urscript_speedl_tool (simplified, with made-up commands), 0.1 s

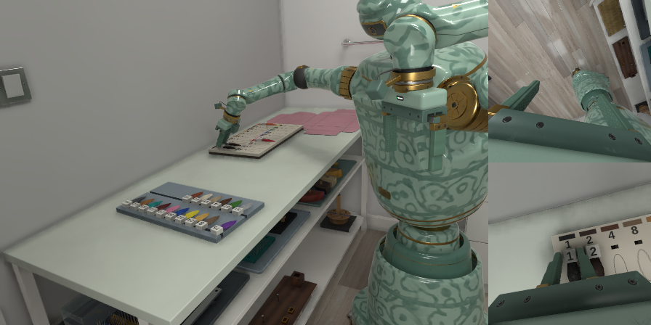R -139 442 1534, -41 88 25, 51 0 86, 29. L 282 240 645, 4 100 1, -26 0 97, 110. Base. Camera 490, -3 33 94, 100 10 0

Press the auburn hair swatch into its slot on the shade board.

right: speedl(in_tool([0.025, -0.032, -0.078, 0.05, -0.01, -0.09]), a=5)
right: rq_move(188)
left: speedl(in_tool([0.000, 0.000, 0.000, 0.00, 0.00, 0.00]), a=5)
left: rq_move(0)
set_base([0.000, 0.000, 0.00])
